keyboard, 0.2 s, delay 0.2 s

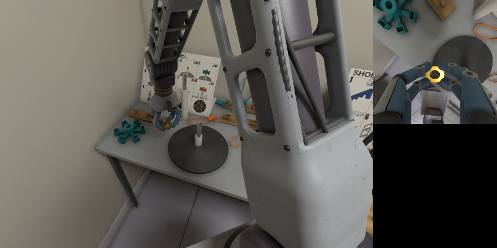R -78 475 496, -2 100 4, 90 0 44, 11, tips 19 -13 145, 18 14 146, -18 19 146, -18 -18 146. Base. Head -19 44. Camera 593, 0 69 72, 100 0 0

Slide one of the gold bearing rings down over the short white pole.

> d43 r8 w3 k1 e6 x11
